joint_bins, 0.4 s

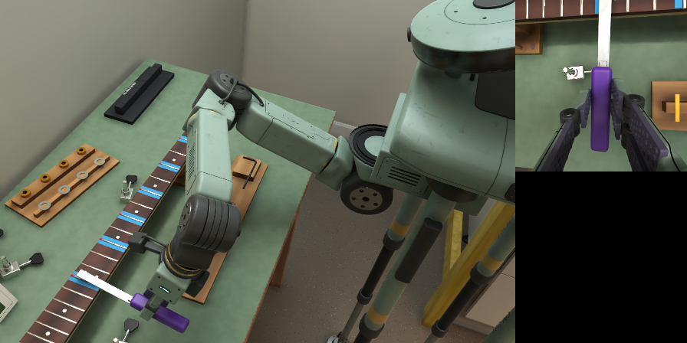R joints -8 113 -75 105 -86 99 112, 494 442 1009, 35 13 -93, 6 -99 -12, 23. Torso joints 608. Base. Camera 235 775 1750, 21 -67 -71, -92 -38 9

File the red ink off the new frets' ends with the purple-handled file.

133 127 126 111 124 125 105 0 128 128 128 128
